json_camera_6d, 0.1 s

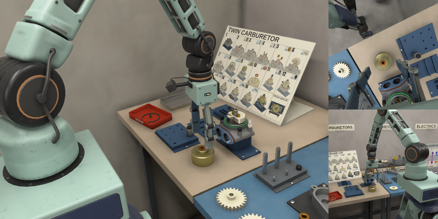R 113 75 967, 8 89 45, -29 -41 86, 85. Base. Camera 610, -9 -88 -46
{"arm": {"position": [0.113, 0.075, 0.967], "rotation": [-0.952, 0.207, -0.227, -0.295, -0.411, 0.863], "gripper": 0.085}, "base": [0.000, 0.000, 0.000]}

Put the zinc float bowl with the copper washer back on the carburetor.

{"arm": {"position": [0.114, 0.088, 0.973], "rotation": [-0.974, 0.170, -0.151, -0.211, -0.428, 0.879], "gripper": 0.085}, "base": [0.000, 0.000, 0.000]}
